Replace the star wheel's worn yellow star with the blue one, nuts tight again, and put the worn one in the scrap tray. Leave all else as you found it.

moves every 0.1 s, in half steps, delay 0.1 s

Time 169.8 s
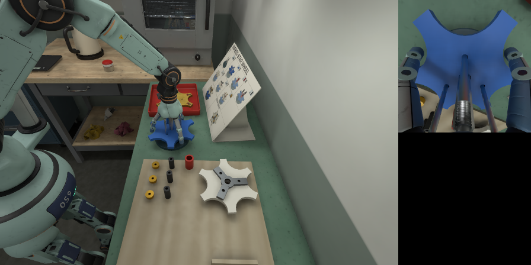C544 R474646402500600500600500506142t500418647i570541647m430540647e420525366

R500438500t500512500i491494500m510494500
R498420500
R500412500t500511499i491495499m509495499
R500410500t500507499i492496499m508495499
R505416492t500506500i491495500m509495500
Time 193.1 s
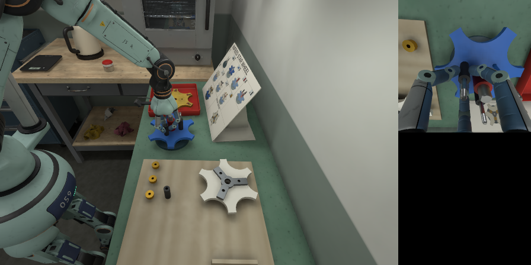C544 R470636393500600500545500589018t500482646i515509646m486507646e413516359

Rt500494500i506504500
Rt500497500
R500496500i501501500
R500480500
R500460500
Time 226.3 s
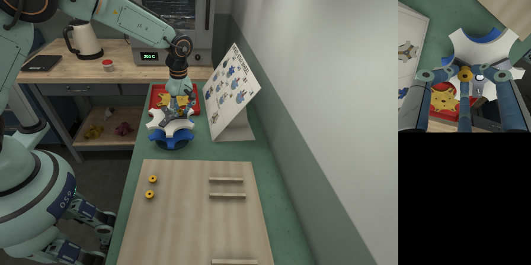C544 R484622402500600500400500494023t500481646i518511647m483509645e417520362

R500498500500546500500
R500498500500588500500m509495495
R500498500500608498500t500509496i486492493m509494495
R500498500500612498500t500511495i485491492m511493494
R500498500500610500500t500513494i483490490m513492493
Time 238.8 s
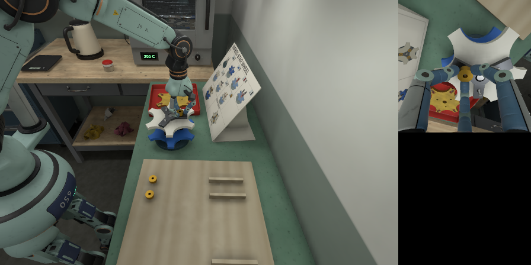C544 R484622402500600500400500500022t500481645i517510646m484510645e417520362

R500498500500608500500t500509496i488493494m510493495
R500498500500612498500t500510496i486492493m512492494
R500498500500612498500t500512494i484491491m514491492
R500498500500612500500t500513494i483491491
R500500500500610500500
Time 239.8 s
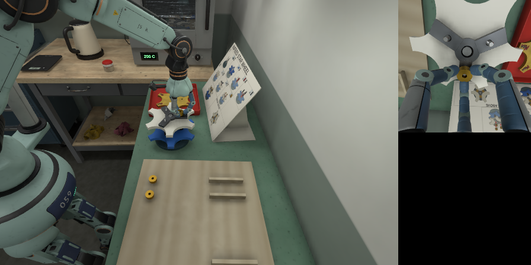C544 R484622402500600500546500589021t500480646i517509645m484508645e417520362

R500500502500610498500
R500498502500610498500
R500498502500612500500
R500498502500612500500i485490491
R500498502500612498500
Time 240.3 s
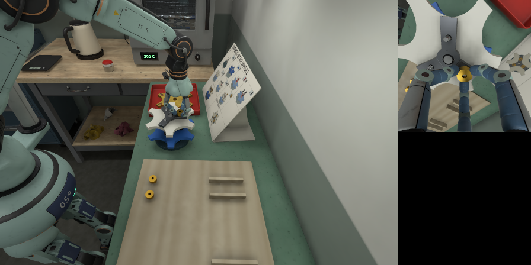C544 R484623402500600500600500505021t500481646i516510645m484508645e417520362

R500498502500612498500
R500498502500612498500
R502498502500610498500
R502498502500610498500
R502498502500612498500
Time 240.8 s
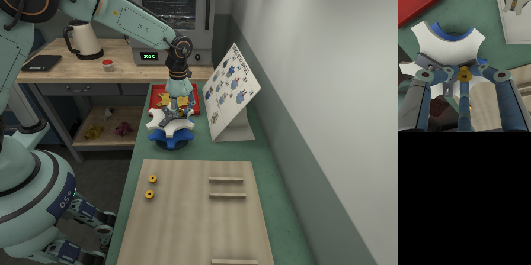C544 R484623402500600500555500417021t500481646i516509645m484509645e417520362

R502498502500610500500
R502498502500610500500t500510496i489492494m511493495
R502498502500606498500t500503498i496497498m504497498
R502498502500598498500t500499500i501500500m499500500
R500498500500560500500t500496500i502501500m497501500
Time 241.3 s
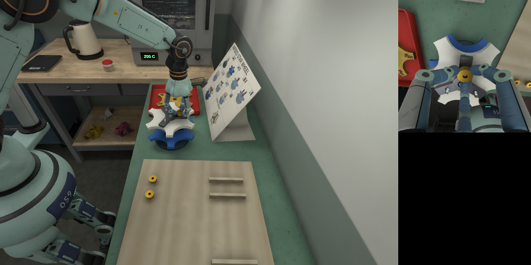C544 R484622402500600500458500409023t500481645i517510646m483510646e417520362

R500500500500522500500t500495500i503502499m496501499
Rt500493501i505503500m494502500
R500500500i505503501
R500500500498490500500m497502501
R500500500500450500500
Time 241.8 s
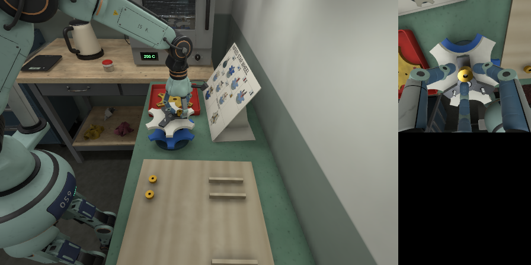C544 R484622402500600500443500418037t500473646i523513646m477513646e417520362

R500500500500406500500
R500500500500386500500
R500500500500380502500
R500500500500380502500
R500500500500378500500
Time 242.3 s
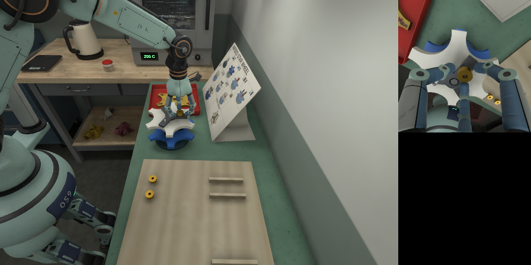C544 R484622402500600500530500405038t500473646i524514647m476513646e417520362

R500500500500380500500
R500500500500380502500
R500500500500380502500
R500500500500380502500
R500500500500380502500
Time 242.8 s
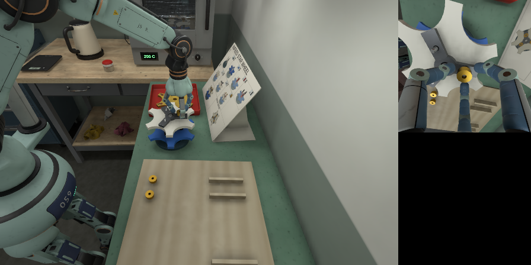C544 R484622402500600500599500486038t500473646i524514647m476513646e417520362

R500500500500380502500
R500500500502382500500
R500500500502380500500
R500500500500380502500
R502500500498380502500
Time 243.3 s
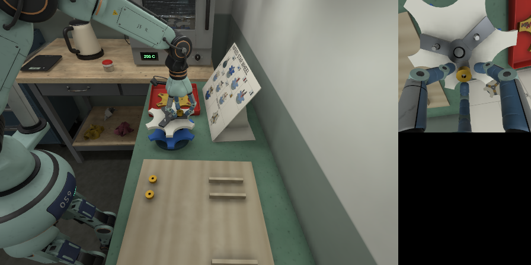C544 R484622402500600501555499583038t500473646i524514647m476513646e417520362

R502500500500382500500
R500500500500380500500
R498500500500380500500
R500500500500380502500
R500500500500382502500
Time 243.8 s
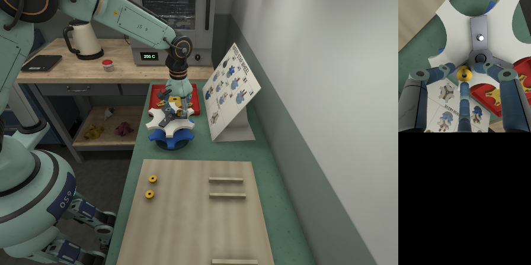C544 R484622402500600500450500586038t500473646i524514647m476513646e417520362

R500500500500380500500
R500500500500380500500
R500500500500386500500t500506500i495497500m505497500
R500500500500430500500t500512500i490494500m510494500
R500500500500476500500t500509500i492496500m508496500
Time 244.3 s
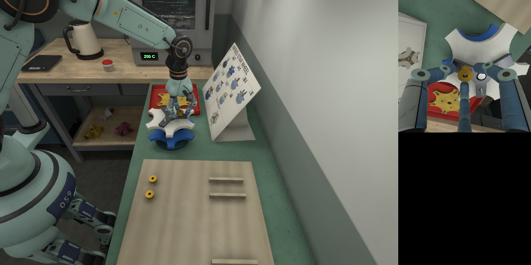C544 R484622402500600500400500499033t500476647i522512647m478512647e417520362

Rt500506498i491495497m508495497
R500500500500500500500t500511494i483490490m515491491
Rt500515492i479488487m519489488
R500500500500508500500i480488488m518490489
R500500500500546500500t500513493m518491489
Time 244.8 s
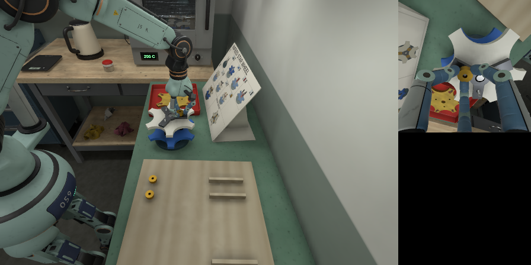C544 R484623402500600500400500495021t500482646i517510646m484508646e417520362

R500498500500588500500
R500498500500608500500t500515492i479488487m518490489
R500498500500612498500t500517491i477487485m520488487
R500498500500612498500t500519489i474485482m523487484
R500498500500610500500t500520488i473484481m524486483
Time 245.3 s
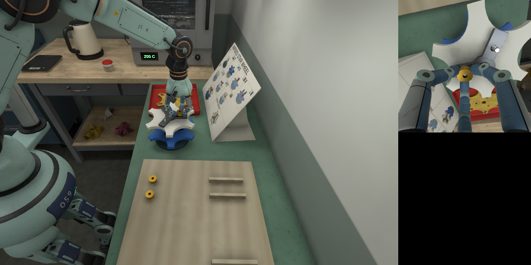C544 R484623402500600500430500572021t500482646i517510646m485508645e417520362

R500498500500610500500
R500498500500612498500t500520489i474484482m524487484
R498498502500612498500
R498498502500612500500
R500498502500612500500
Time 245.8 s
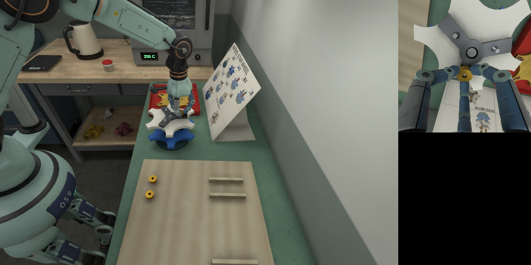C544 R484623402500600500525500597020t500482645i517509646m485508645e417520362

R500498502500612498500
R498498502500610498500
R500498502500610500500
R500498504500612500500
R500498504500612498500
